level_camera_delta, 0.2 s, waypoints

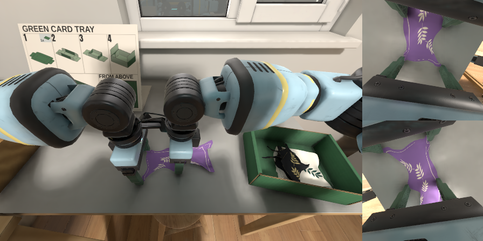R -8 356 200, -6 100 1, -2 -1 100, 67. L -108 357 183, 5 100 0, 0 0 -100, 91. Base. Head 0 46. Camera 1149, 0 71 70, 100 0 0

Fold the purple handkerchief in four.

R504515497500500499504 L496514502499500502501 B500500500
